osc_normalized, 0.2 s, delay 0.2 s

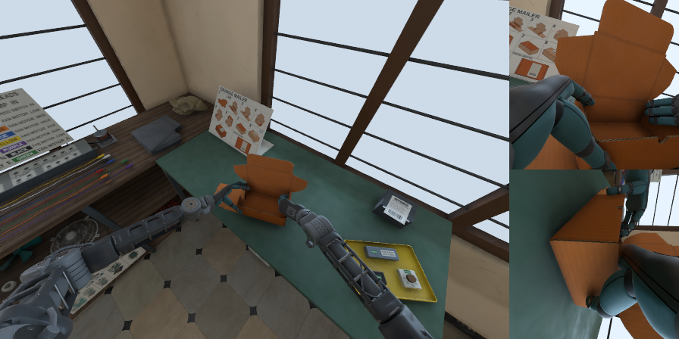R 637 66 46, 78 10 -61, -13 99 0, 4, tips 15 40 122, 20 59 123, 4 60 124, -13 61 121. L 553 255 60, 34 -76 -55, -93 -20 -30, 96, tips 15 9 124, 21 -100 126, 9 -106 125, -14 -100 121. Base. Camera 229 35 725, 58 29 -76, 45 -89 0

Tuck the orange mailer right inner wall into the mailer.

[0.001, -0.001, -0.074, 0.000, 0.000, 0.000, 0.99, -0.005, -0.037, 0.022, 0.001, 0.013, 0.006, -0.001, 0.011, 0.007, -0.003, 0.009, 0.003, 0.000, 0.000, 0.000, 0.000, 0.000, 0.000, -0.71, 0.000, 0.000, 0.000, 0.000, 0.000, 0.000, 0.000, 0.000, 0.000, 0.000, 0.000, 0.000, 0.000, 0.000, 0.000]
